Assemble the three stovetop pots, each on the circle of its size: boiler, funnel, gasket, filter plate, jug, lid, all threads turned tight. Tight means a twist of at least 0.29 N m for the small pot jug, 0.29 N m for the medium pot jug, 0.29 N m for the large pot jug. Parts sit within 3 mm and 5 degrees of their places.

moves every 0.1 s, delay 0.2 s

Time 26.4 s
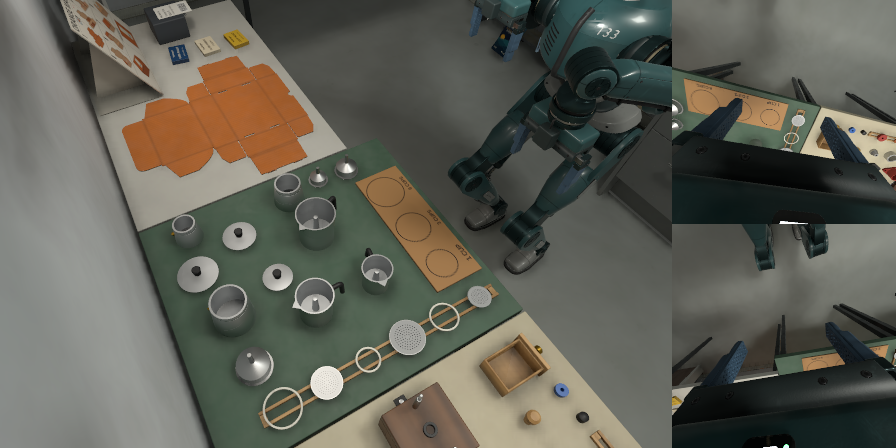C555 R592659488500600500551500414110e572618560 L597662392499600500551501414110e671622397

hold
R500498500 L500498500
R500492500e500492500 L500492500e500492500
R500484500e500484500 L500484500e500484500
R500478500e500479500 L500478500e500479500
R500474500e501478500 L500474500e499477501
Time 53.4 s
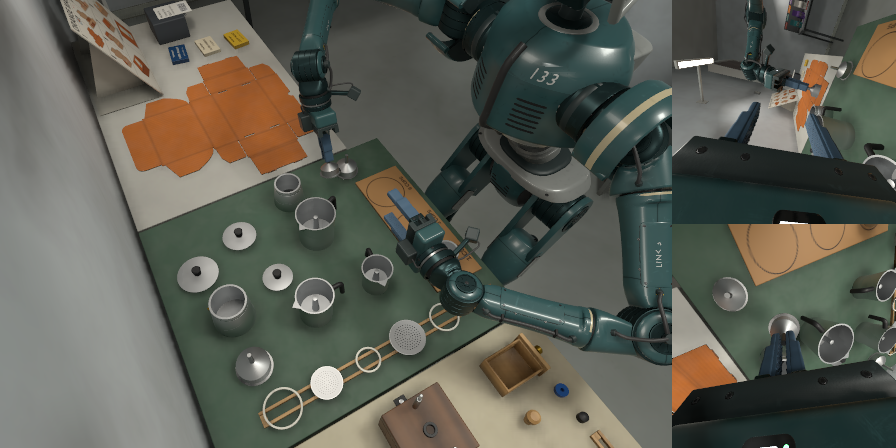C555 R497691426522590462528457414007e502630520 L526672380451500587500600500064e626672314

R519483470478508479500
R518484470479508479500
R518484471479507479500
R518483471479505478500
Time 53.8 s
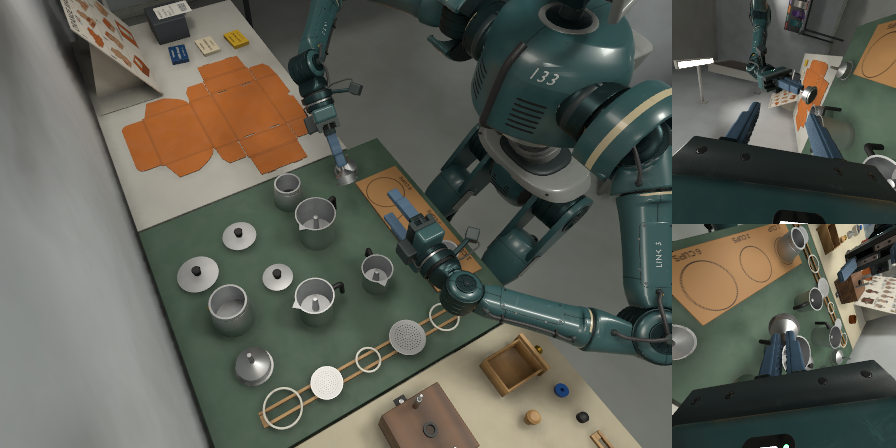C555 R505684413538564433499427431007e503637522 L526672380451500587500600500064e626672314

R518483472479504477500
R517483473480503477500
R515484476482502479500
R513487480485501482500
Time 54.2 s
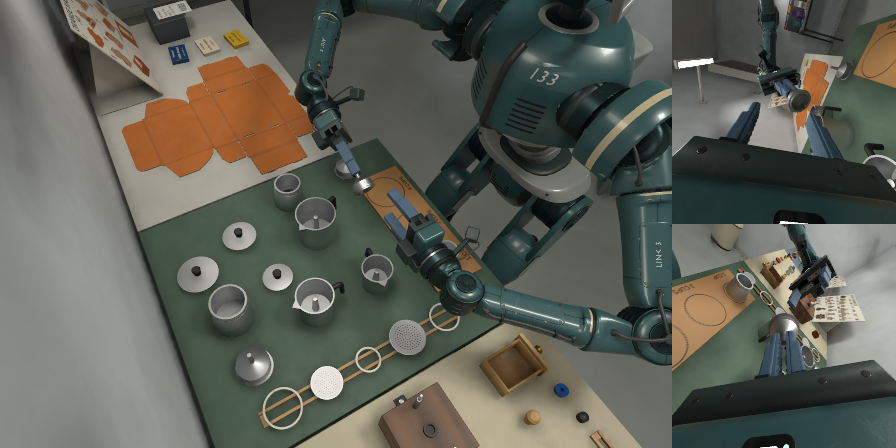C555 R513676400547526416468416457007e503649518 L526672380451500587500600500064e626672314

R507492488491501489500
hold
hold
hold
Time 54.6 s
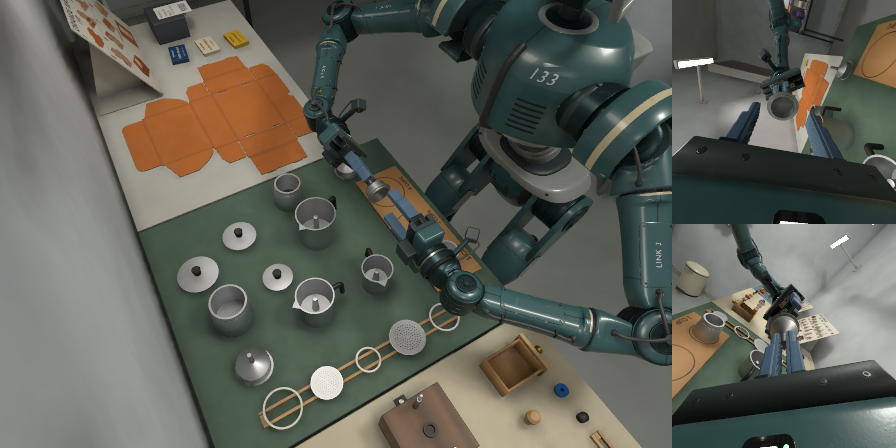C555 R517672393548500412450418472007e504659515 L526672380451500587500600500064e626672314

L494498508500500500483e492506504
L488497515e485511507
L488498515e486509506
L492499511
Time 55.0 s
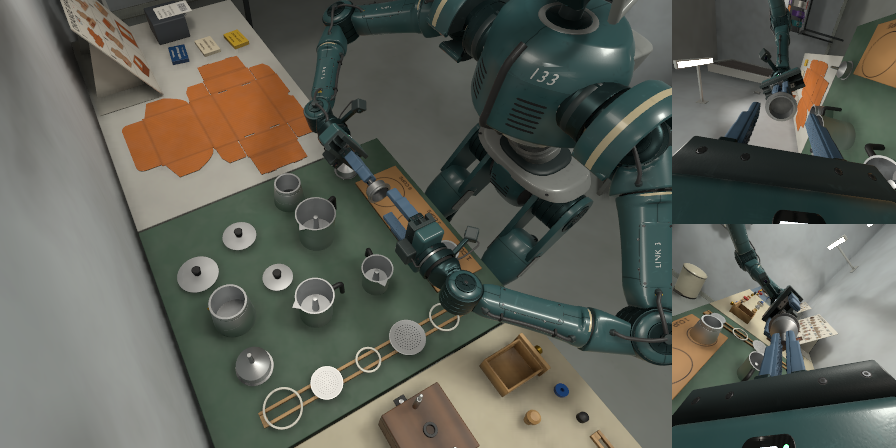C555 R518672393548500412450418472007e504659515 L525671381451500587500600500063e625673315

L497499506
hold
hold
L500500501500500500488
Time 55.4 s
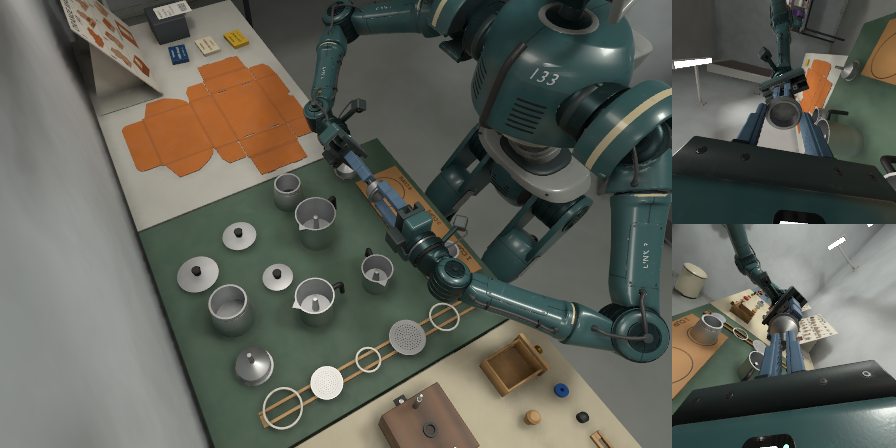C555 R517672393548500412450418472007e504659515 L522671386451500587500600500048e620675316

hold
hold
hold
hold
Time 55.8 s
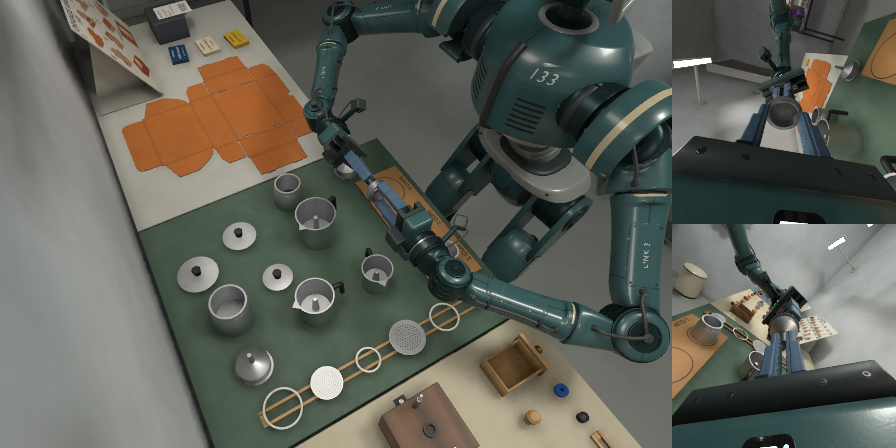C555 R517672393548500412450418472007e504659515 L522671386451501587500600500042e620675316

L500500501500500500492
hold
hold
R501500499500500500519
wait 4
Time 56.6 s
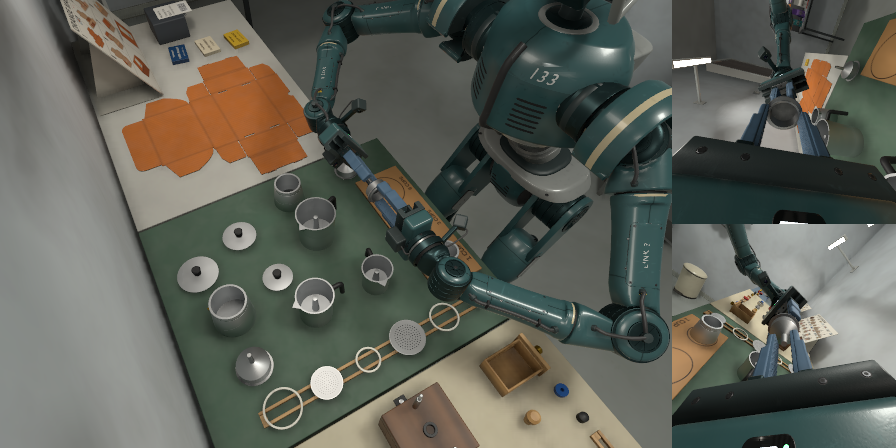C555 R518672393548500412450418472026e504659515 L522671386451501587500600500042e620675316

hold
R496500508e505503507 L502500495
R488501522501500501500e510501517 L507500487
R487503525505499506500 L511500484
R492504516510499513500 L513502485499500499500
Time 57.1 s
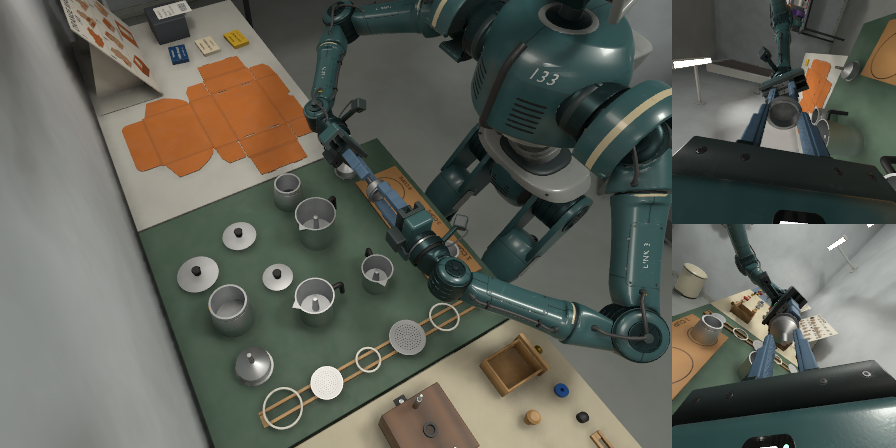C555 R516672396548500412450418472026e507659518 L522671384451501587500600499042e622675316

R496505508515499518500 L515505489493500496500
R497507507518498521500 L518508493485500492500
R496508508519496522500 L520512496478501488500
R496508508519495522500 L521514498474501486500
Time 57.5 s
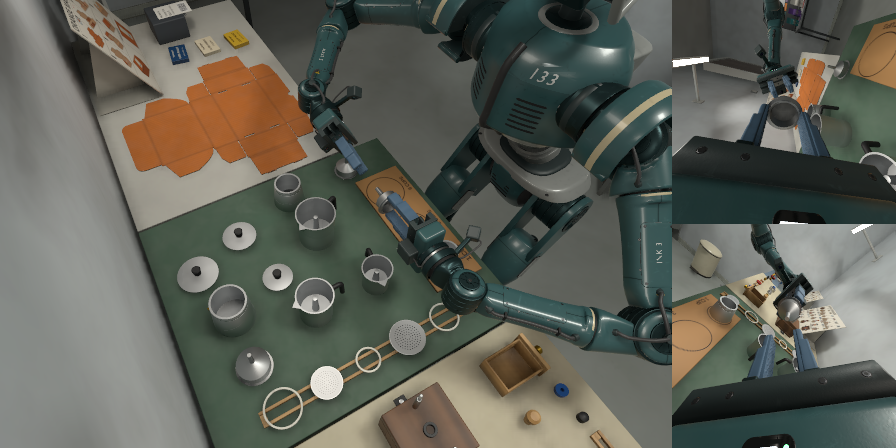C555 R513673402548520414464415460026e506651522 L527672379451506587503600495042e627671314

R495507508520495521500 L523514499473500485500
R495506509520494521500 L524514499473500485500
R494506510520493521500e489475482 L524515499473500484500
R494507510521492520500 L524515499473500484500
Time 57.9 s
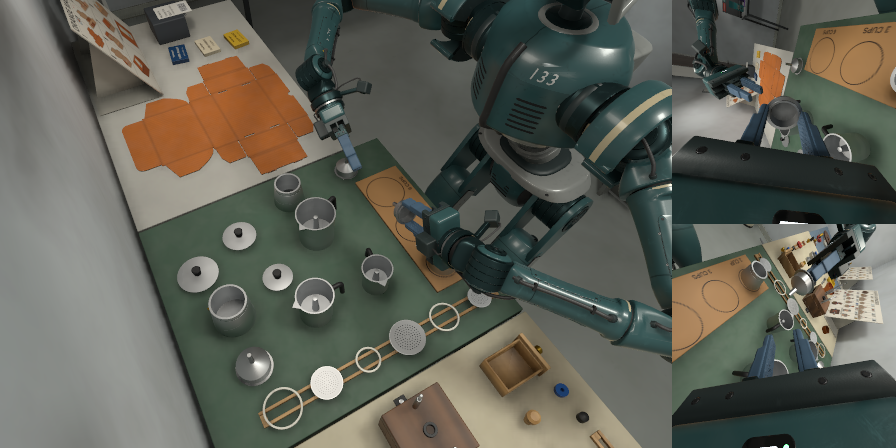C555 R511677406538562431498426433026e501637517 L538678378458551575524586455042e630653306

R494506510521492519500 L524514499473500485500
R494505510522491518500 L524514499473500484500
R494504511522490517500 L523514498473500484500
R494504511522490516500e492477465 L523514498473500484500e453491505
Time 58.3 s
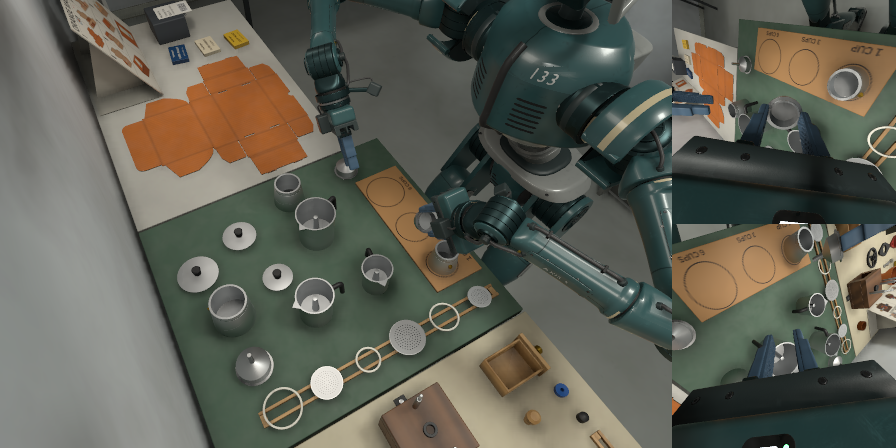C555 R508679410522588459526454415026e496628507 L549685378473584547541554426042e619647305

R495504510521490514500 L522514497475500486500e454490509
R496504509519491512500 L519514497477501487500e456496512
R497504506513494508500 L513519498484501490500e468504512
L506526500492500495500
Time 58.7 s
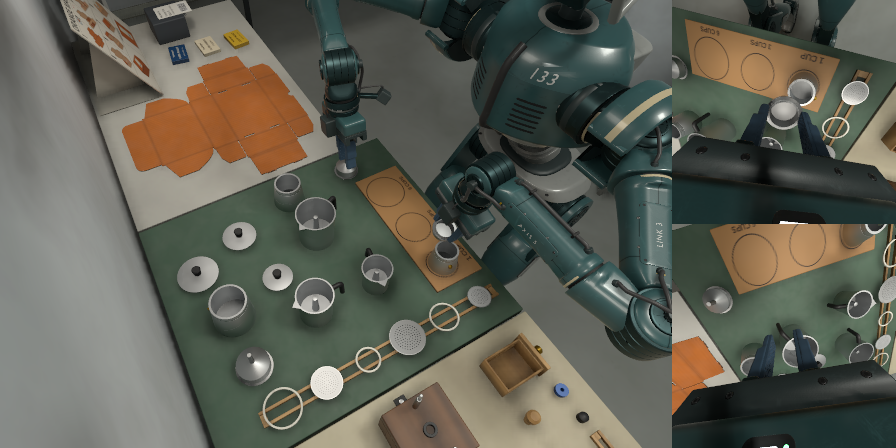C555 R506681415505600491546490412026e494620493 L558691376494599511548512413042e600644309

R500501501502500501500 L503524501
R500500500501500500500 L501511501
hold
L500500500
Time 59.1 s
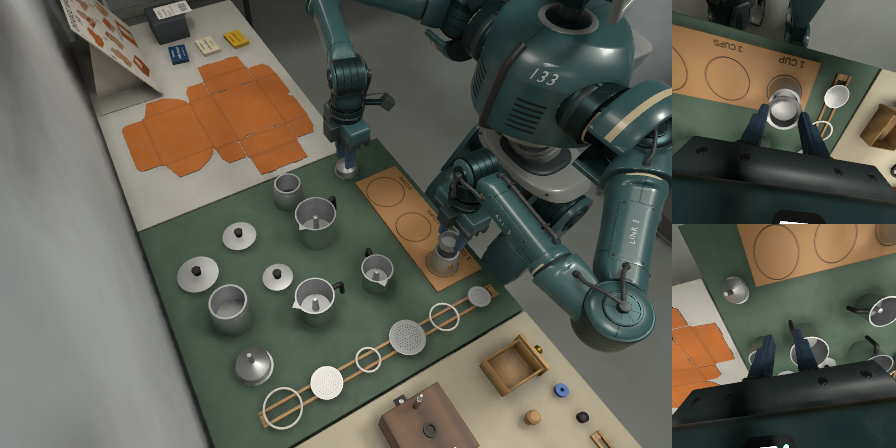C555 R505682416499600500549500413026e493618490 L561700376501600499548499412042e596648311

hold
L500502499502500498500
L500505499503500495500
L499507499504500493500
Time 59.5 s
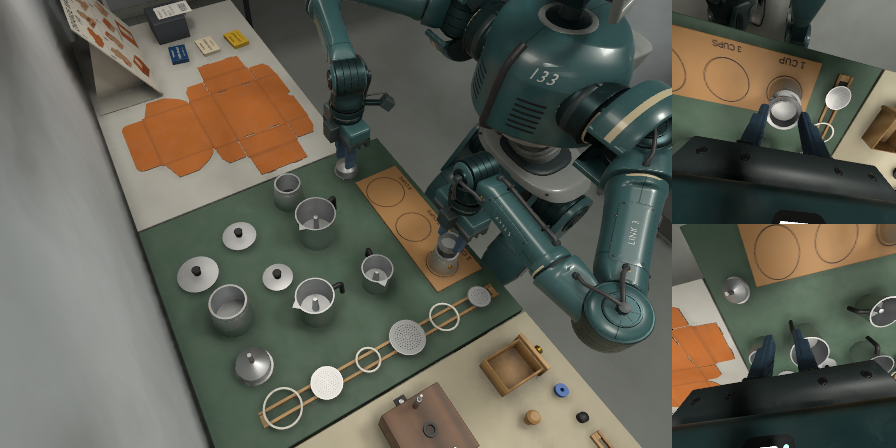C555 R505682416500600501549501413026e493618490 L561701376502600501548500412042e597648310

L499508499505500492500
L499507499504500493500
L500505499
L500504499
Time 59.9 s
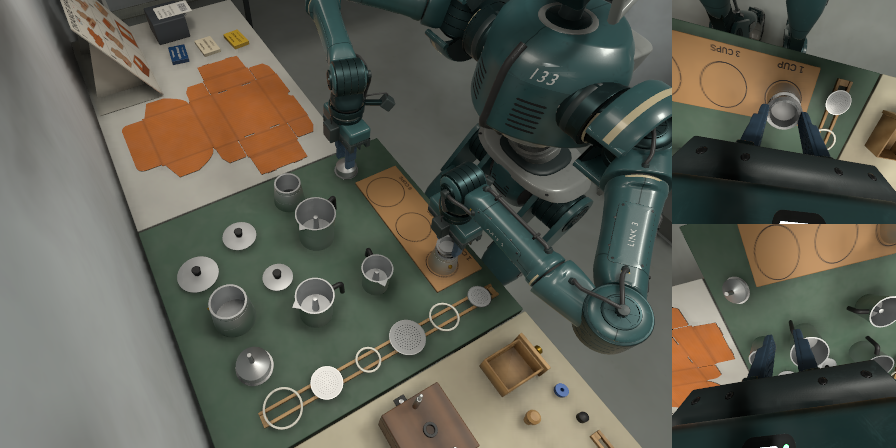C555 R505682416500600500549501413026e493619490 L560704376512599507548500413042e597650311

L499503499
L499502499499500502500
L500502500498500504500
L501502501496500507500
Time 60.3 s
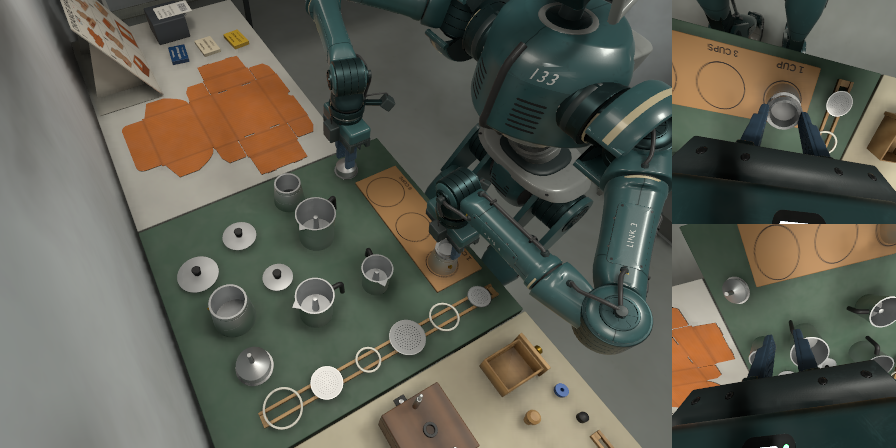C555 R505682416500600500549501413026e493619490 L560705375512599507548500412042e598651311

L501502501495500509500
L501501501496500508500
hold
hold
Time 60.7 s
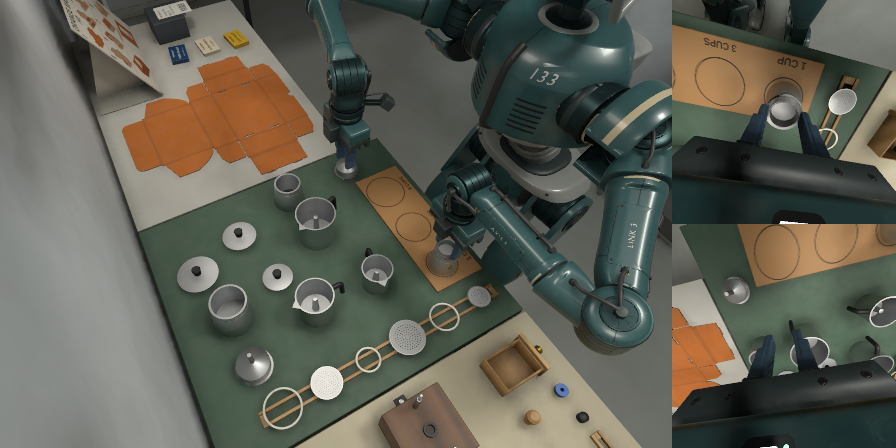C555 R505682416500600500549501413026e493619490 L560706375502600501548500412042e598651311

hold
L500504500
L500507500500500500512
L500506500
